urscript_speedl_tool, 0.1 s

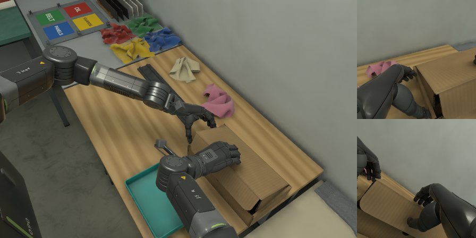R 129 705 445, 40 88 26, 73 -48 49, 43, tips 16 18 125, 21 76 125, 4 76 125, -13 76 122, -28 79 109. L 82 760 593, 31 87 -38, -81 4 -58, 90, tips 15 6 124, 21 -99 125, 4 -99 125, -13 -100 122, -28 -98 106. Base. Camera 841, 0 76 65, 100 0 0

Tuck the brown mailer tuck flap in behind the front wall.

speedl(in_tool([-0.001, -0.005, 0.006, 0.31, 0.00, -0.07]), a=5) # right
rq_move(149) # right
set_thumb([-0.004, 0.002, -0.011]) # right
set_index([0.000, 0.000, 0.000]) # right
set_middle([0.000, 0.000, 0.000]) # right
set_ring([0.000, 0.000, 0.000]) # right
set_little([0.000, 0.000, 0.000]) # right
speedl(in_tool([0.000, 0.000, 0.000, 0.00, 0.00, 0.00]), a=5) # left
rq_move(56) # left
set_thumb([0.000, 0.000, 0.000]) # left
set_index([0.000, 0.000, 0.000]) # left
set_middle([0.000, 0.000, 0.000]) # left
set_ring([0.000, 0.000, 0.000]) # left
set_little([0.000, 0.000, 0.000]) # left
set_base([0.000, 0.000, 0.00])
